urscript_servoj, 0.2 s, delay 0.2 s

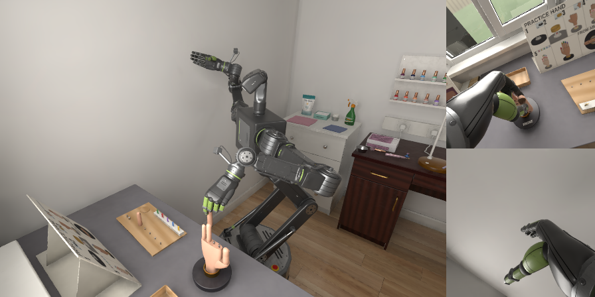R joints 28 112 51 137 -114 81 -19, 272 -279 673, 88 39 27, 37 -92 14, 96, tips 15 -12 123, 21 106 124, 4 106 125, -13 107 122, -28 104 102. L joints 107 103 -88 123 -112 75 -116, 388 474 231, 21 -16 -97, -78 -63 -6, 5, tips 15 -33 124, 15 -62 125, 7 -45 63, -10 -43 56, -22 -42 51. Torso joints 357. Base. Camera 535 1161 789, -25 -87 -42, -96 27 1
servoj([0.4948, 1.9527, 0.8907, 2.3882, -1.9876, 1.4101, -0.3261]) # right
rq_move(0) # right
set_thumb([0.015, -0.012, 0.123]) # right
set_index([0.021, 0.106, 0.124]) # right
set_middle([0.004, 0.106, 0.125]) # right
set_ring([-0.013, 0.107, 0.122]) # right
set_little([-0.028, 0.104, 0.102]) # right
servoj([1.8674, 1.7910, -1.5429, 2.1452, -1.9461, 1.3119, -2.0198]) # left
rq_move(242) # left
set_thumb([0.015, -0.033, 0.124]) # left
set_index([0.015, -0.062, 0.125]) # left
set_middle([0.007, -0.045, 0.063]) # left
set_ring([-0.010, -0.043, 0.056]) # left
set_little([-0.022, -0.042, 0.051]) # left
set_torso([0.357])
set_base([0.000, 0.000, 0.0000])

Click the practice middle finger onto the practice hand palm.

servoj([0.4940, 1.9511, 0.8892, 2.3917, -1.9899, 1.4112, -0.3242]) # right
servoj([1.9100, 1.8486, -1.5098, 2.0202, -1.8772, 1.3334, -2.2056]) # left
rq_move(255) # left
set_thumb([0.017, -0.048, 0.119]) # left
set_index([0.018, -0.048, 0.120]) # left
set_middle([0.006, -0.044, 0.064]) # left
set_ring([-0.010, -0.042, 0.056]) # left
set_little([-0.021, -0.041, 0.051]) # left
set_torso([0.358])
